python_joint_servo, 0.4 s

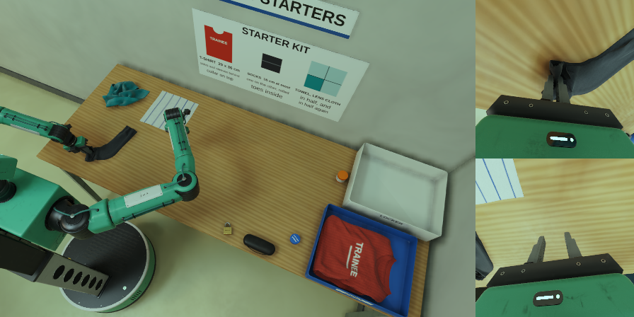R joints 89 49 -93 88 90 -85 40, 652 -323 968, 1 1 -100, -3 -100 -1, 40. L joints 83 51 -112 125 63 -53 111, 455 157 838, 15 -27 -95, 47 -83 31, 7. Torso joints 648. Base. Camera -30 -878 2303, 46 15 -88, 37 -93 3
right.servo_j([1.561, 0.863, -1.631, 1.538, 1.568, -1.484, 0.701])
right.gripper.move(0.040)
left.servo_j([1.453, 0.888, -1.963, 2.182, 1.101, -0.932, 1.941])
left.gripper.move(0.007)
torso.move(0.648)
base.move(0.000, 0.000, 0.000)

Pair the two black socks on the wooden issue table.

right.servo_j([1.558, 0.863, -1.632, 1.538, 1.566, -1.480, 0.701])
left.servo_j([1.531, 0.775, -1.969, 2.137, 1.257, -1.096, 1.948])
torso.move(0.650)
